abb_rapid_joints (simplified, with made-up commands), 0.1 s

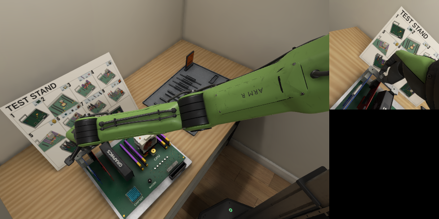R joints 20 33 61 -62 53, 522 -530 113, -4 -3 -100, 51 -86 1, 0, tips 6 38 125, 24 54 126, 6 45 69, -10 41 62. Torso joints 889. Base. Camera 390 -117 730, -25 -57 -78, -91 41 0
MoveAbsJ [20.1,32.9,61.5,-62.2,52.5], v10, fine, tool0;
g_MoveTo 0.0;
Set_thumb [6.4,37.8,124.5];
Set_index [23.5,53.8,125.9];
Set_middle [6.1,45.1,69.4];
Set_ring [-9.9,41.3,62.2];
Set_torso [888.9];
Set_base [0.0,0.0,0.0];

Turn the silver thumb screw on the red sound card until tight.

MoveAbsJ [20.1,32.9,61.4,-62.2,52.5], v10, fine, tool0;
Set_thumb [17.4,46.3,122.0];
Set_index [20.3,45.1,122.2];
Set_middle [6.1,45.0,68.5];
Set_ring [-9.8,41.3,61.9];
